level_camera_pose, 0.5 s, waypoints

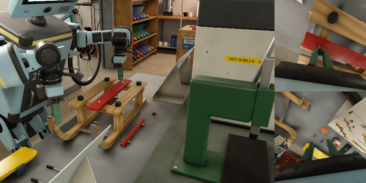R -260 382 720, 1 100 0, 44 -1 -90, 43. L -88 438 1292, 0 100 0, -18 0 -98, 18. Base. Camera 1436, 0 38 93, 100 -1 0
R435595430501600500544499410043 L478610573500600500482500402018 B500500500

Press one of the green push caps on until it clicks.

R435596430500600500544500410043 L481610573500600500483500402000
